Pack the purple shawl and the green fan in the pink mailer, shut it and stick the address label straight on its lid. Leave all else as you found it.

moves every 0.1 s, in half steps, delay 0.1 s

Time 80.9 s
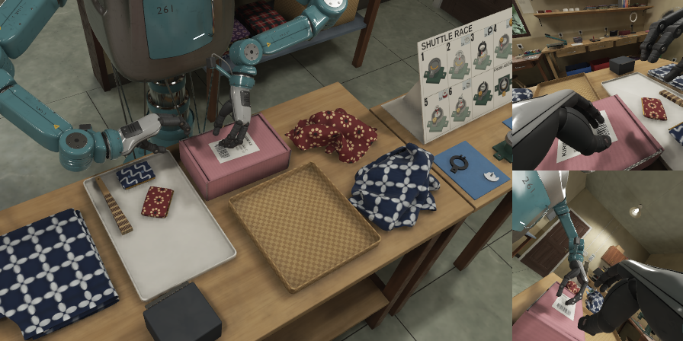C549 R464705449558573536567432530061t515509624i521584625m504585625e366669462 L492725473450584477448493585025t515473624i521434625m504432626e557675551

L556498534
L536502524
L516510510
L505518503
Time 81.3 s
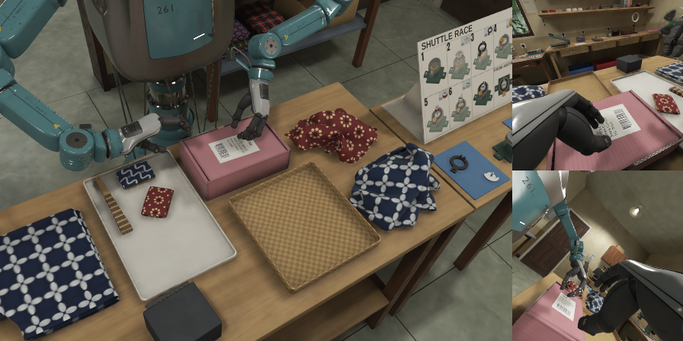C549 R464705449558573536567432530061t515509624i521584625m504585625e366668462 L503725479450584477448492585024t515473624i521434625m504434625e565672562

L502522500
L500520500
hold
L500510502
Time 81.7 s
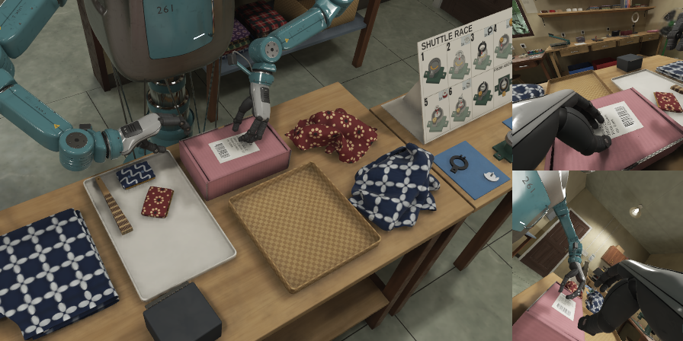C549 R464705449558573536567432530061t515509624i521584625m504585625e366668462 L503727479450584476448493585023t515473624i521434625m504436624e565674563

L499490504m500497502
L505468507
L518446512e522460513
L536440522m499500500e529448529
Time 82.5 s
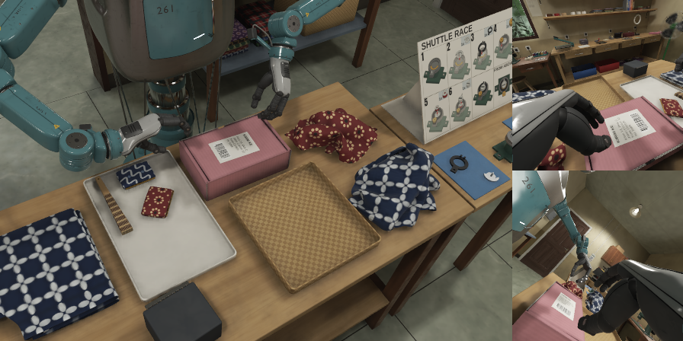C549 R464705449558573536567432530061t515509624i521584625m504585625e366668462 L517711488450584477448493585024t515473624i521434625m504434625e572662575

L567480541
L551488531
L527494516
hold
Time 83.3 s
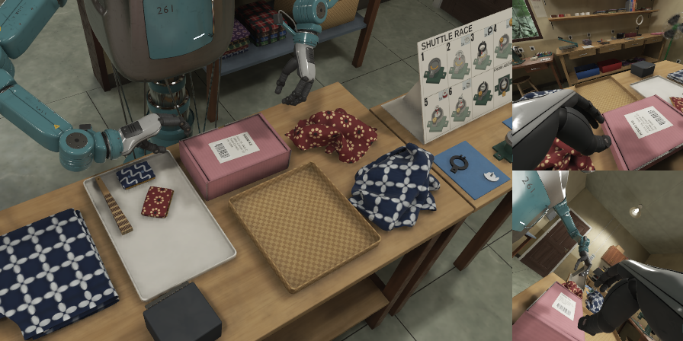C549 R464705449558573536567432530061t515509624i521584625m504585625e366669462 L530707496450584477448492585024t515473624i521434625m504434625e575655592

hold
hold
hold
hold
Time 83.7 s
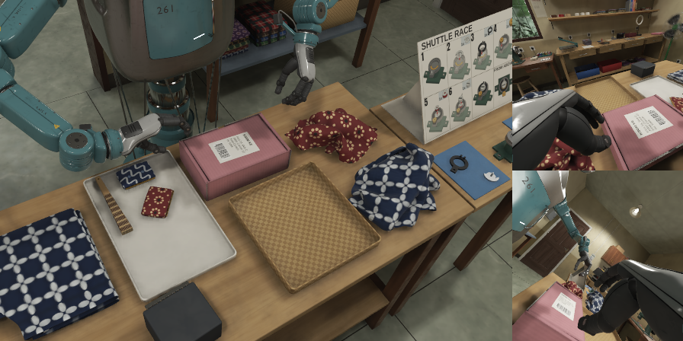C549 R464705449558573536567432530061t515509624i521584625m504585625e366668462 L530707496450584477448492585024t515473624i521434625m504434625e575655592

done
